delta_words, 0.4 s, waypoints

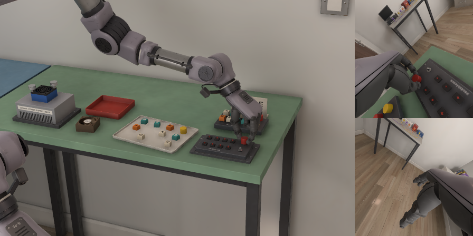R -237 670 741, 0 100 0, 84 0 -54, 96, tips 15 -12 123, 26 105 124, 5 106 125, -16 106 122, -40 102 103. L 170 823 1508, 0 100 0, -81 0 58, 7, tips 15 -32 124, 22 -62 125, 5 -45 63, -12 -43 56, -28 -40 52. Base. Camera 860, -1 45 89, 100 3 0

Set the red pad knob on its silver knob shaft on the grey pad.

R right 0 L up 1 close 1t500500500i500499500m500500500r500500500l500500500 B500500500
